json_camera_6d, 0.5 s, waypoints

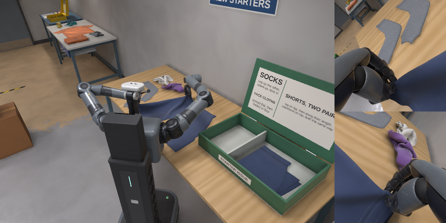R 177 -135 1981, 6 83 55, -41 -48 77, 0, tips 16 43 121, 25 59 125, 6 59 124, -13 53 121. L -232 -57 1863, 6 83 56, 39 49 -78, 0, tips 17 -46 120, 25 -59 124, 6 -58 124, -13 -52 121. Base. Camera 1076, -6 -83 -56
{"right": {"position": [0.177, -0.135, 1.981], "rotation": [-0.910, 0.271, -0.315, -0.411, -0.483, 0.773], "gripper": 0.000, "thumb": [0.016, 0.043, 0.121], "index": [0.025, 0.059, 0.125], "middle": [0.006, 0.059, 0.124], "ring": [-0.013, 0.053, 0.121]}, "left": {"position": [-0.232, -0.057, 1.863], "rotation": [0.918, -0.263, 0.296, 0.392, 0.493, -0.777], "gripper": 0.000, "thumb": [0.017, -0.046, 0.120], "index": [0.025, -0.059, 0.124], "middle": [0.006, -0.058, 0.124], "ring": [-0.013, -0.052, 0.121]}, "base": [0.000, 0.000, 0.000]}

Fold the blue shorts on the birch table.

{"right": {"position": [0.176, -0.141, 1.977], "rotation": [-0.909, 0.273, -0.314, -0.412, -0.487, 0.770], "gripper": 0.000, "thumb": [0.022, 0.076, 0.102], "index": [0.023, 0.035, 0.114], "middle": [0.006, 0.046, 0.118], "ring": [-0.013, 0.052, 0.121]}, "left": {"position": [-0.232, -0.065, 1.855], "rotation": [0.920, -0.263, 0.292, 0.388, 0.490, -0.781], "gripper": 0.000, "thumb": [0.023, -0.076, 0.102], "index": [0.023, -0.036, 0.113], "middle": [0.006, -0.046, 0.119], "ring": [-0.013, -0.052, 0.121]}, "base": [0.000, 0.000, 0.000]}
